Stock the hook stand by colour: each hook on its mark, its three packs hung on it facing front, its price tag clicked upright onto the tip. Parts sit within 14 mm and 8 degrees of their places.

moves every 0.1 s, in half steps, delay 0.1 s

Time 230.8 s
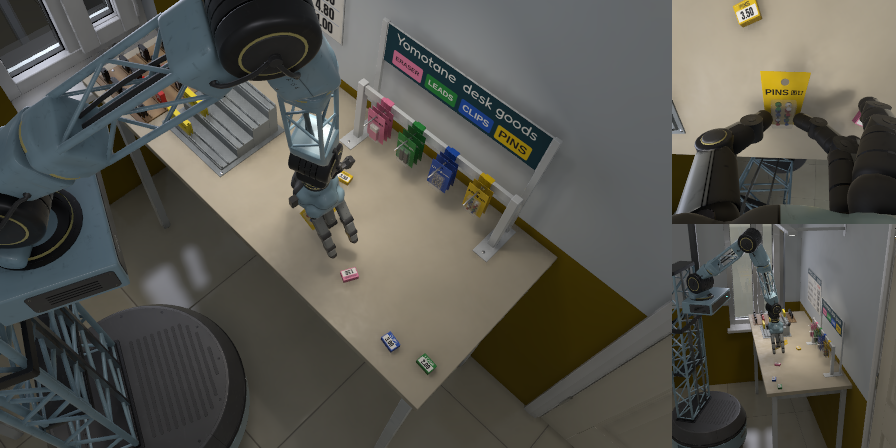C560 R502788428504598521561514422028t500472676i530602673m500523678r470603673e483611382

R625478470544504455500t500509498i500496502e511512481
R630482467540504453500i500496502r500496502e525532474
R632486468538502449500e538552466
R632490468537502447500e549572458
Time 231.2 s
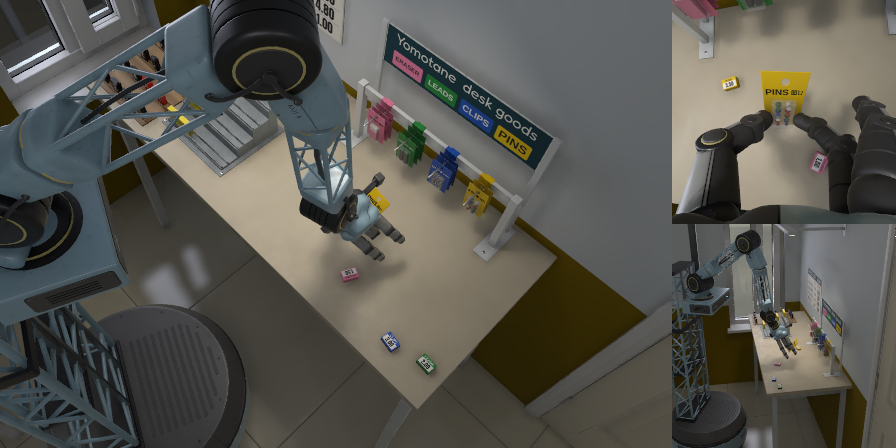C560 R529783422533582547564517425027t500472676i530596676m500523678r470597675e484612376

R630496467535502446500
R622500468531502448500
R611502470527504451500
R593504475522504454500
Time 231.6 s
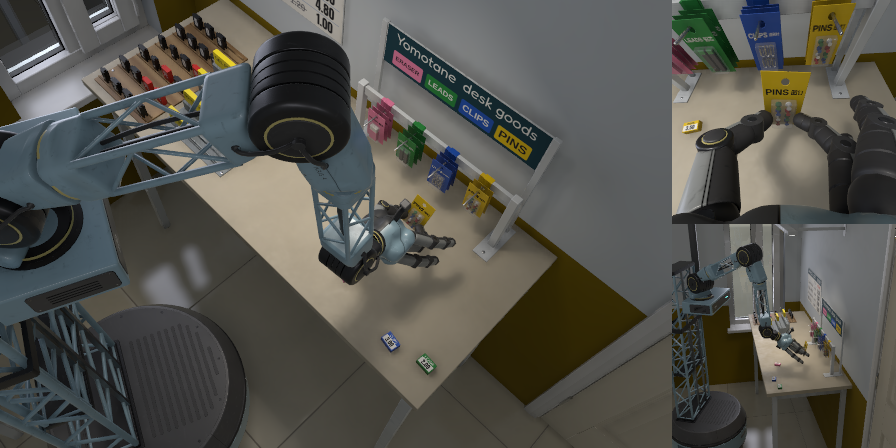C560 R552782417555558561569511428027t500473676i530595676m500523678r470595676e494628366

R577506480519504462500
R558506487514504473500e525570481
R538506490509504480500
R519504497
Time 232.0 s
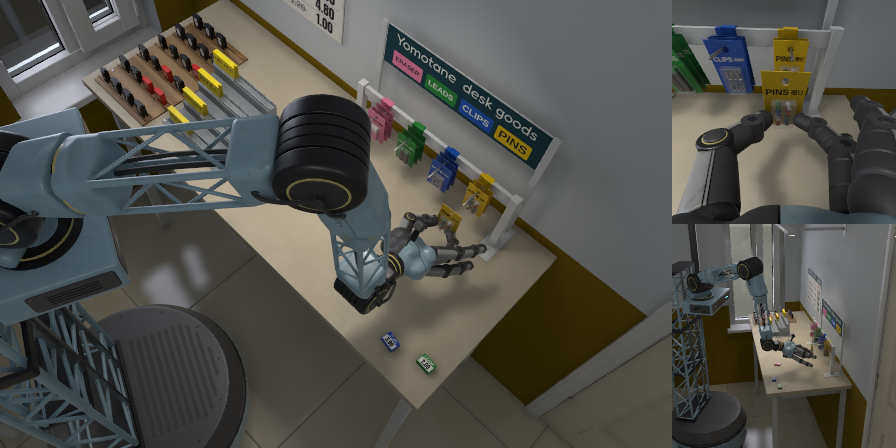C560 R570782412568533566569501428027t500473676i530595676m500523678r470595677e501644359

R508504499503502495500
Rt500507498m500488496
Rt500504498m500492497
R499500502t500503499i500504498m500493498r500504498
